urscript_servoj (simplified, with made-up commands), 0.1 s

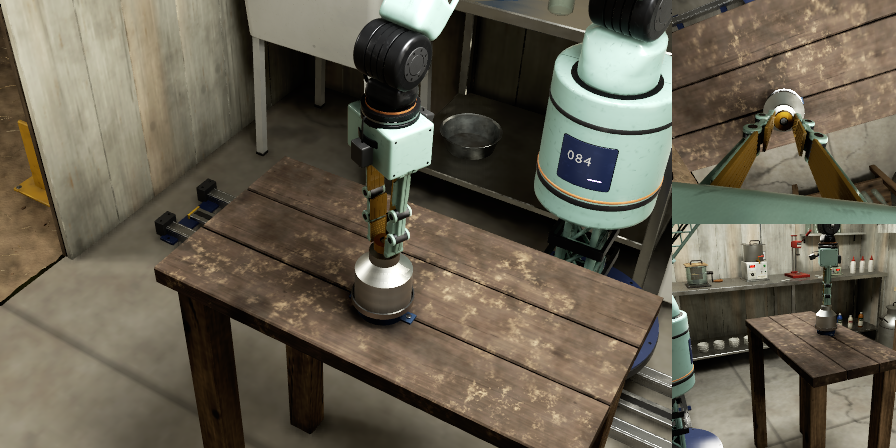R joints 11 36 101 0 43 -165, 790 -144 172, 0 0 -100, 43 91 0, 36. Torso joints 157. Camera 1777 396 1124, -65 -42 -64, -54 84 0
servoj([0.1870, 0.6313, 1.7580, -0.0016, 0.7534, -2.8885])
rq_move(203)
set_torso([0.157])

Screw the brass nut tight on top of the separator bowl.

servoj([0.1872, 0.6313, 1.7579, -0.0009, 0.7536, -2.6862])
rq_move(221)
